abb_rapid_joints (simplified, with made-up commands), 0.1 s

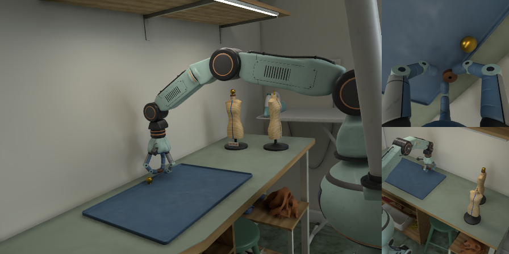R joints -5 60 53 -1 56 5, 655 53 28, 4 0 -100, 100 1 4, 30, tips 0 -22 131, 21 11 132, -21 11 132. Torso joints 265. Base. Camera -126 884 419, 58 -79 -19, -81 -58 -9
MoveAbsJ [-4.5,60.4,53.0,-1.3,56.2,4.6], v10, fine, tool0;
g_MoveTo 29.7;
Set_thumb [0.0,-22.0,130.8];
Set_index [20.9,10.7,131.8];
Set_middle [-20.5,10.5,131.8];
Set_torso [264.8];
Set_base [0.0,0.0,0.0];

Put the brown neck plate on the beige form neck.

MoveAbsJ [-4.4,59.5,53.8,-1.2,56.4,4.4], v40, fine, tool0;
g_MoveTo 26.1;
Set_thumb [0.0,-22.1,130.9];
Set_index [17.8,10.3,130.6];
Set_middle [-17.6,10.0,130.5];
